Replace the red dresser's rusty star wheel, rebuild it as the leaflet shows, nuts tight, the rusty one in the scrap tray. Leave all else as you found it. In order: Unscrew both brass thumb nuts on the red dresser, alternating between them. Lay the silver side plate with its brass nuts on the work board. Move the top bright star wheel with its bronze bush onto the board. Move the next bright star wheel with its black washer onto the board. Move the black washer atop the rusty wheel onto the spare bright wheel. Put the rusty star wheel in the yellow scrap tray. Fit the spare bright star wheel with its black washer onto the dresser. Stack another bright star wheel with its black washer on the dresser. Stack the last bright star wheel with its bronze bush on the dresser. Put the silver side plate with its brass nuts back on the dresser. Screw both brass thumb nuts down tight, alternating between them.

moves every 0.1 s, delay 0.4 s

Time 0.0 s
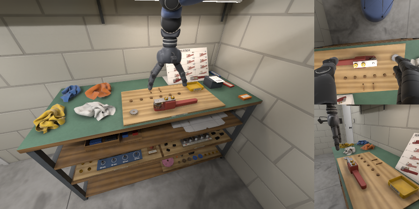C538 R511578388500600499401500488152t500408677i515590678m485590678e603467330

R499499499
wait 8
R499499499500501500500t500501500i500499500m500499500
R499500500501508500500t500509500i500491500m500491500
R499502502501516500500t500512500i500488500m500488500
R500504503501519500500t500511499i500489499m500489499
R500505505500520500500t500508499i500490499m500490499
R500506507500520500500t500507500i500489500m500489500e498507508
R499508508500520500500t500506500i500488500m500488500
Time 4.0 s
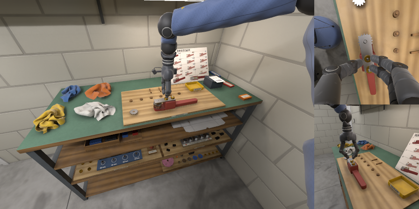C538 R512603406500600500493500600011t500482673i515516676m485516676e603491350

Rt500499500
hold
hold
hold
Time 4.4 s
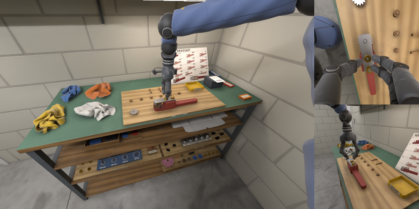C538 R512604406500600500493500600024t500476677i515523678m485523678e603491350

R499498499
R498498498
hold
R499498499
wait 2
R499503498501502500500
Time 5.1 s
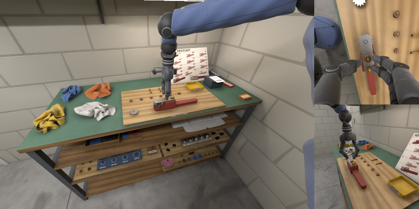C538 R512603406500600500493500600025t500476677i515523678m485523678e603491350

R499507498501504500500
R499510499500505500500
R498511500500504500500
R498509499
R499506499500501500500
hold
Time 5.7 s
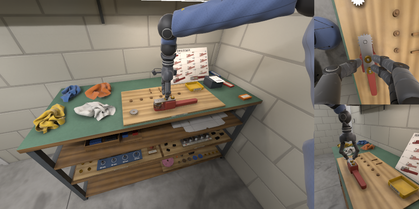C538 R512605406500600500496500600025t500476677i515523678m485523678e603492351

hold
Rt500505500i500496500m500496500
Rt500506500i500495500m500495500
Ri500495500m500495500
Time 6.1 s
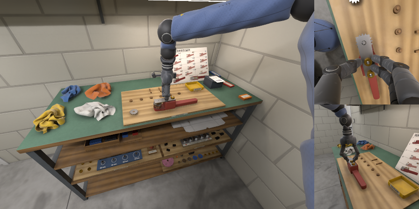C538 R511609406500600500500500600025t500476677i515523678m485523678e603495352

Rt500506500i500495500m500499500
R499499498t500506500i500495500
Rt500501500i500499500m500498500
Rt500503498i500497498m500494498
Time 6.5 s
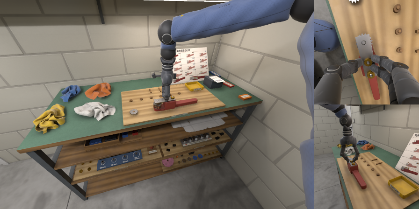C538 R511609406500600500500500600017t500480677i515519678m485520678e603495352

Rt500506496i500494497m500491497
Rt500507497m500492497
hold
hold
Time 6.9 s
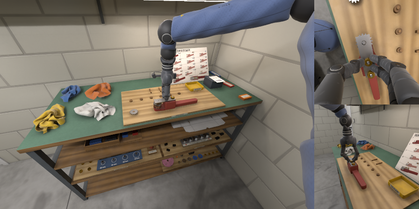C538 R511609406500600500500500600014t500483677i515518679m485520679e603495352

R500498499500480500500m500492498e498495498
R501498499500459500500t500507497
R501498500500451500500t500508497i500494498e496489495
R501499500500451500500t500505498i500496499m500494498
R500499500500451499500t500503499i500498500m500496499e494490496
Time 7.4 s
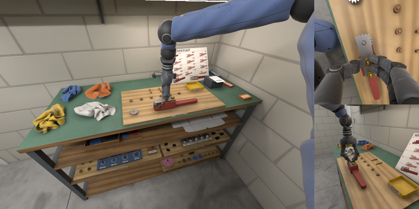C538 R511609406500600500489500599012t500484676i515517678m485519678e603494352

R500499500500450499500
R499499500500451499500t500504499e493489496
R499499501500451500500
R499499500500451500500e492489495
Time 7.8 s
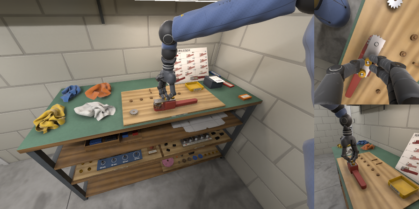C538 R512609406500600500432500574010t500484676i515515677m485518678e602490350

R498499500501451500500
R498499500501451500500e490488495
R498499500500450500500
R497499500500449499500e488488495
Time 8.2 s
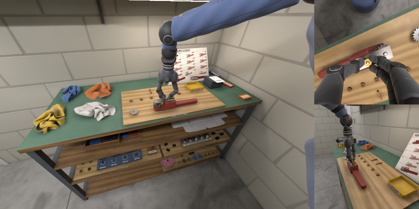C538 R512609407500600500400500500011t500483677i515515678m485518678e598483347

R497499500500449499500
R497499500500448500500e487488494
R497499499500448500500
R497499498501448500500e487487494
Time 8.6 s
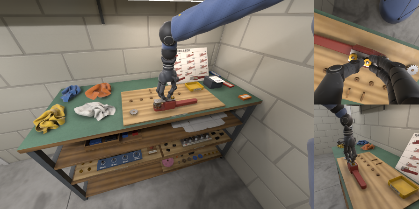C538 R512609407500600500419500441011t500483677i515515678m485517678e595479345

R497500498500449500500
R497499498500448500500e485488494
R497500498500448500500
R497499497500450500500e484489493
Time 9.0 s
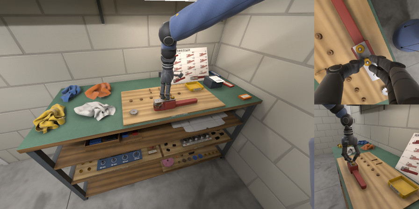C538 R512609408500600500483500401011t500483677i515515678m485517678e589473342

R497499497500450500500
R497500497500451500500e491495497
R498500497500451500500e498500501
R499500497500451500500t500505499i500496499e501502502
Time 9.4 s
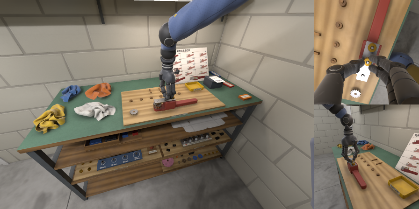C538 R511609408500600500556500417010t500483677i515515678m485517678e583467338

R499500496500450500500e501503502
R499500497500451499500e501503503
R500500497500451499500e501503503
R500500497500452499500e502503503
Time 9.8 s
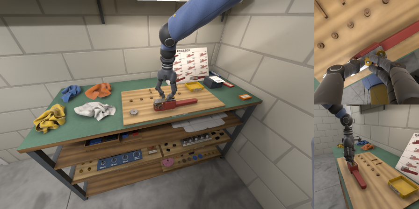C538 R511609407500600500599500485010t500484676i515516678m485516678e579463336

R500500497500451500500e502503503
R500500498500451500500e502503503
R500500498500457499500t500503498m500497499e502504503
R500498499500475499500t500500499i500499499m500500499e505506505
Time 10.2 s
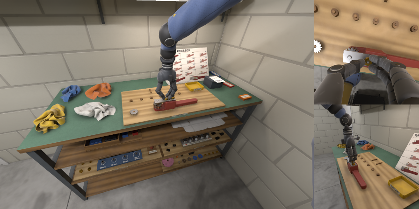C538 R511609407500600500589500546009t500485677i515516678m485516678e579462335

R499496499500498500500t500495500i500503500m500503500e515514510
R498495499500524500500t500492500i500506500m500505500e536534522
R499494499500542500500t500493501m500505501e547552531
R500493500500549500500e536545526
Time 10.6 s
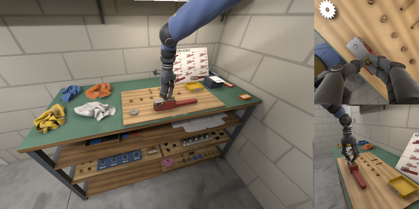C538 R511609406500600500542500591009t500485676i515516678m485516678e579462335

R499493500500550500500e517527515
R498494499500551500500t500499500e508516509
R499496500500550500500e507515508
R502499501500549500500e507516509
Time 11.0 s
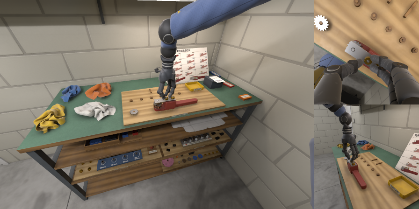C538 R511606406500600500579500561021t500478677i515521678m485521678e595479344

R503500502500551500500
R504499501500551500500
R504498501500549500500e506508503
R504498501500545500500e504503501
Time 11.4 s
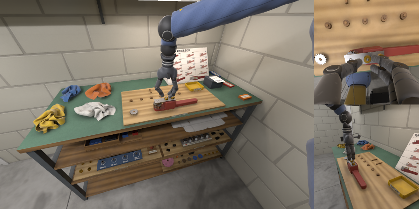C538 R512605407500600501600500491022t500477677i515522678m485521678e600485348

R505499501500546500500e506507502
R506499501500549500500e509513504
R507500502500551500500e510515505
R507498501500552500500e511514504
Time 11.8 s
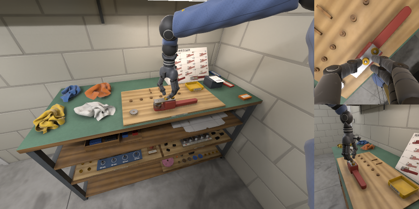C538 R513605408500600500569500428022t500477677i515522678m485521678e602488349

R507499500500552500500e510514504
R506499500500551500500e509514504
R506498501500549500500e509513504
R506498500500549500500e509513503
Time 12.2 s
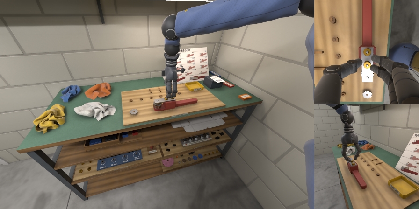C538 R516605409500600500512500401022t500477677i515522678m485521678e605492350

R505499499500549500500e508512503
R505499499500549500500e507512503
R504499499500549500500e507511503
R504500499500549500500e506512503
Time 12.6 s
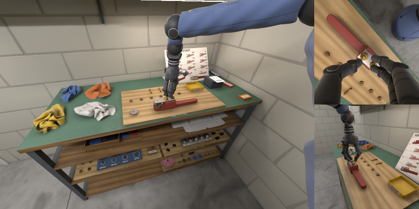C538 R520605410500600500433500426022t500477677i515522678m485521678e610498351

R502499499500547500500e501500499
R501498498500544500500e499494497
R499498498500545500500
R500500498500546500500e503508503
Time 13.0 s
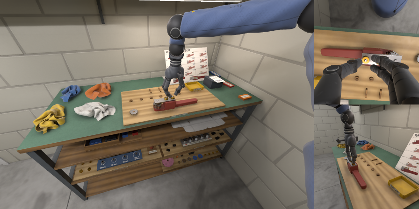C538 R522605410500600500401500490022t500477677i515522678m485521678e613502352

R500502499500547500500
R498502498500545500500e502507503
R498504498500544500500e498496499
R498505498501545500500e499498500
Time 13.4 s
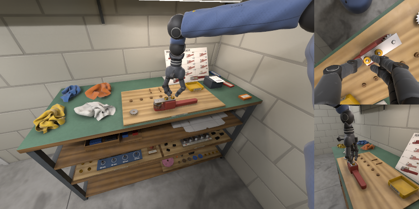C538 R523606409500600500416500554022t500477677i515522678m485521678e613502352

R497505498501546500500e502508503
R499505499500541501500t500505500i500495500m500495500e503512504
R499503500500524501500e501504501
R499500499500508500500t500505500m500495500
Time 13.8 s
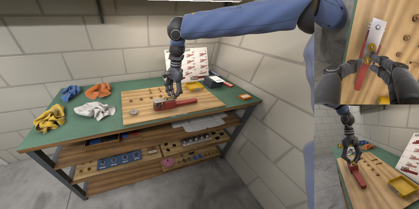C538 R522608409500600500468500595022t500477677i515522678m485521678e613502352

Rt500501500i500499500m500499500
Rt500504498i500497499m500496498
Rt500507497i500494498m500493497
Rt500509496i500493497m500491496
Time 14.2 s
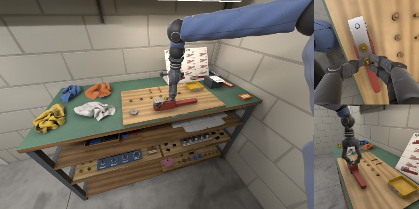C538 R522609409500600500506500600015t500481677i515518678m485518679e613503352

Rt500505498i500495498m500494498
Rm500494498
Ri500497499
hold
R499498499500494500500e498492497
R500498499500477500500e493479492
R500498499500461500500e493479492
R501498499501454500500t500506498i500496499m500494498
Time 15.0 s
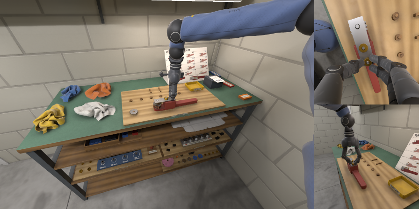C538 R522609409500600500506500600012t500482676i515517677m485518678e613503352

R501499500500451500500t500503499i500498499m500497499e497491496
R500499500500451499500
R500499500500453499500
R500499500500454500500i500499500
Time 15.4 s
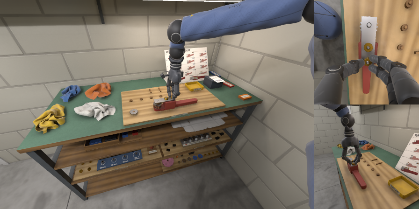C538 R523609409500600500459500591011t500483676i515516677m485516678e611495349

R500499500500453500500
R500499500500453500500
R499499500500452499500
R499499500501452499500e493491497
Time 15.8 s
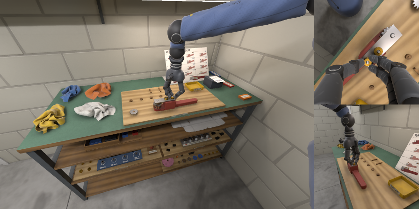C538 R523609410500600500413500550011t500483676i515516677m485516677e609492348

R498499500501451500500
R498499500500450500500e492489496
R499499500500451499500
R498499500500450499500e490488496
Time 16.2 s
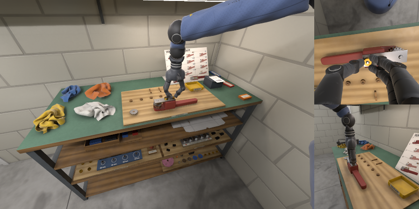C538 R523609410500600500402500482011t500483676i515516677m485516677e607489347

R498499500500450500500
R498499499500448500500e490488496
R498499499500449500500
R497499499501449499500e487487495
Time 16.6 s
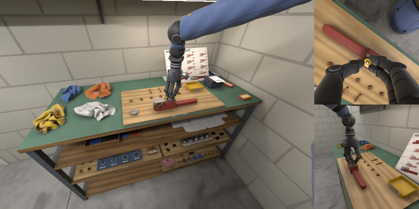C538 R523609411500600500446500416010t500483676i515516677m485515677e603482344

R498499499501449500500
R498499498500449500500i500497499e487488494
R498499498500449499500
R498499498500449499500
